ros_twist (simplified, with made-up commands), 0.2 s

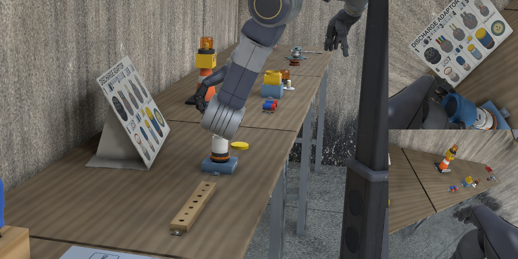R 495 -164 1190, 0 0 -100, 100 0 0, 96, tips 15 -12 123, 21 106 124, 4 106 125, -13 107 122, -28 104 102. L 415 242 1043, 0 1 -100, -51 -86 -1, 52, tips 15 -16 124, 22 -83 125, 4 -83 125, -12 -77 122, -28 -79 109. Base. Camera -1305 765 1494, 93 -25 -27, -25 -97 1

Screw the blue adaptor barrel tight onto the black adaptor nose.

right_twist: {linear: {x: 0.000, y: 0.000, z: 0.000}, angular: {x: 0.00, y: 0.00, z: 0.00}}
right_gripper: {position: 0.096}
right_thumb: {thumb_x: 0.000, thumb_y: 0.000, thumb_z: 0.000}
right_index: {index_x: 0.000, index_y: 0.000, index_z: 0.000}
right_middle: {middle_x: 0.000, middle_y: 0.000, middle_z: 0.000}
right_ring: {ring_x: 0.000, ring_y: 0.000, ring_z: 0.000}
right_little: {little_x: 0.000, little_y: 0.000, little_z: 0.000}
left_twist: {linear: {x: 0.021, y: -0.080, z: -0.046}, angular: {x: 0.00, y: 0.00, z: 0.00}}
left_gripper: {position: 0.037}
left_thumb: {thumb_x: 0.000, thumb_y: 0.000, thumb_z: 0.000}
left_index: {index_x: 0.000, index_y: 0.000, index_z: 0.000}
left_middle: {middle_x: 0.000, middle_y: 0.000, middle_z: 0.000}
left_ring: {ring_x: 0.000, ring_y: 0.000, ring_z: 0.000}
left_little: {little_x: 0.000, little_y: 0.000, little_z: 0.000}
cmd_vel: {linear: {x: 0.000, y: 0.000}, angular: {z: 0.00}}
